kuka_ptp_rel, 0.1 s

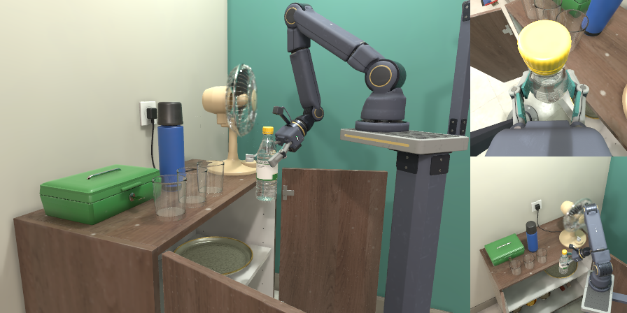R joints -29 49 -10 144 -73 -66 -13, 286 257 896, -15 81 -57, 98 18 0, 61. Camera -558 675 1080, 92 -35 -18, -36 -93 0

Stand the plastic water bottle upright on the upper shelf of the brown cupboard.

PTP_REL {A1 0.02, A2 5.17, A3 1.32, A4 -1.72, A5 3.23, A6 -1.04, A7 -3.01}
GRIP(56.7)
